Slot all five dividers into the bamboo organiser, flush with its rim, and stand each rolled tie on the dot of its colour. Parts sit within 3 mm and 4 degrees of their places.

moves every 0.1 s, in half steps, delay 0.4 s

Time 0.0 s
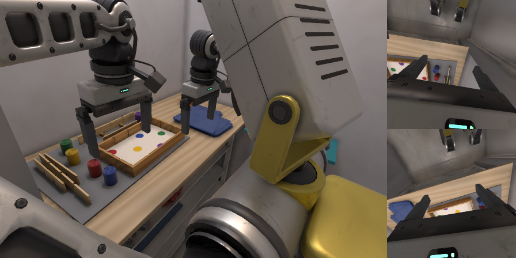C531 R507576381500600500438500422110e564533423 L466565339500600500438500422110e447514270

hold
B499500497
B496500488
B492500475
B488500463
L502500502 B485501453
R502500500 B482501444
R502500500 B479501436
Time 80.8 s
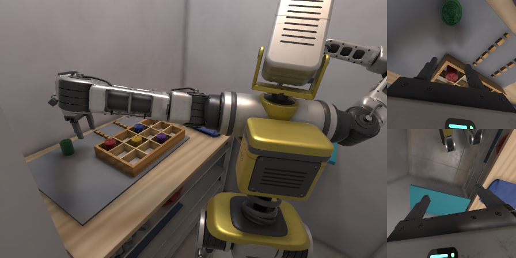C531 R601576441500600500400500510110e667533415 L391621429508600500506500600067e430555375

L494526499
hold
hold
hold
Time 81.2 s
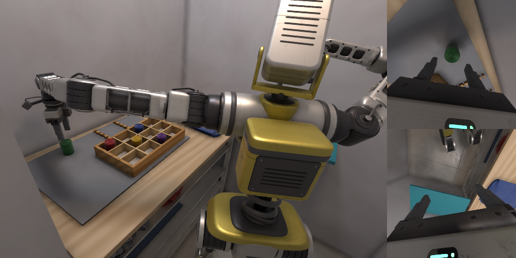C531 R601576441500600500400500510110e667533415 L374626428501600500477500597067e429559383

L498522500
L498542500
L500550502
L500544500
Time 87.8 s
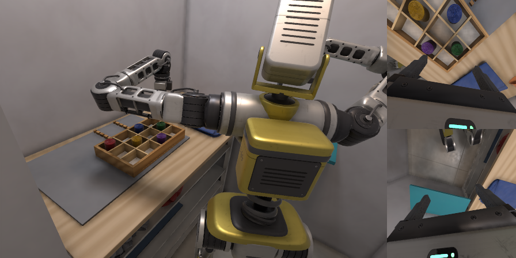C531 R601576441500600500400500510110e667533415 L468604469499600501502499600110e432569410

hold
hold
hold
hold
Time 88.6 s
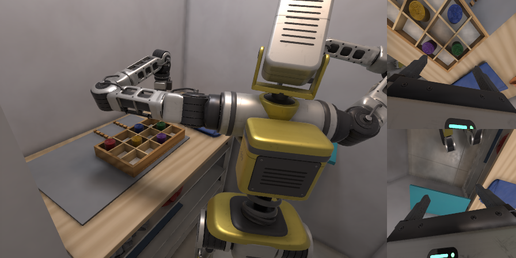C531 R601576441500600500400500510110e667533415 L468604469499600500502500600110e432569410

done
